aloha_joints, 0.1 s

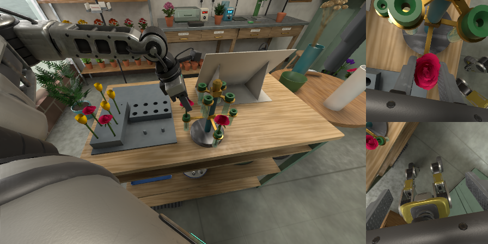R joints 144 30 -104 101 -42 97 -112, 327 -96 422, 0 0 -100, 0 -100 0, 110. L joints 105 67 -106 121 -86 62 1, 420 201 186, 25 -32 -91, -80 -61 0, 31. Torso joints 472. Base. Head 30 48. Camera 108 39 484, 58 33 -74, 50 -87 0
[1.840, 1.161, -1.843, 2.117, -1.506, 1.079, 0.022, 0.28, 2.522, 0.526, -1.806, 1.762, -0.728, 1.693, -1.952, 1.00, 0.472, 0.000, 0.000, 0.000, 0.523, 0.838]

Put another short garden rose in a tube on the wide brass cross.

[1.840, 1.168, -1.841, 2.120, -1.504, 1.073, 0.017, 0.48, 2.522, 0.526, -1.806, 1.762, -0.728, 1.693, -1.952, 1.00, 0.472, 0.000, 0.000, 0.000, 0.522, 0.838]
